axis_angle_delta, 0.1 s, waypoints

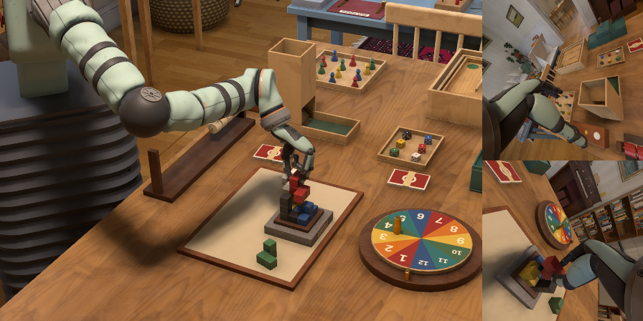R 441 -476 127, -18 -18 -97, 70 -72 0, 7, tips 13 25 104, 13 52 105, 5 38 53. L 514 -3 336, 0 0 -100, -100 0 0, 81, tips 13 10 103, 18 -89 104, 3 -89 105. Base. Camera -13 -1770 1038, 21 82 -53, 96 -28 -5

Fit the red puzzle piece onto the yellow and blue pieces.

right position: -0.1 0.0 0.0; gripper: 0.0; thumb: 0.1 1.6 -0.5; index: 0.2 -1.5 -0.6; middle: 0.0 0.0 0.1
left position: -0.1 0.0 0.0; rotation: -0.55 -0.84 0.00 0.1
base: 0.0 0.0 0.0
